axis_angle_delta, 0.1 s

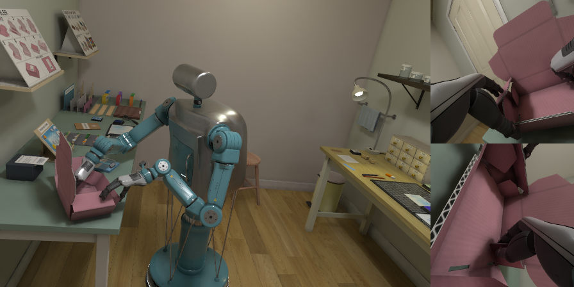R 618 -78 827, 46 -28 -84, 57 82 3, 0, tips 12 43 124, 20 54 126, 3 54 124. L 513 116 874, 55 -16 -82, -81 -34 -48, 83, tips 14 2 125, 21 -96 127, 4 -95 125. Base. Camera 912 1225 1570, -57 -74 -34, -81 56 16

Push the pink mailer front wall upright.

right position: 0.0 -0.2 -1.2; rotation: -0.06 1.00 0.00 1.6; thumb: 0.8 3.6 -2.0; index: -0.1 -2.5 -1.3; middle: 0.1 -1.2 -0.5
left position: 0.4 -0.2 0.1; rotation: -0.31 -0.80 -0.52 1.0; gripper: 7.7; thumb: 0.2 -0.5 0.1; index: 0.0 0.2 0.0; middle: 0.0 0.1 0.0
base: 0.0 0.0 0.0
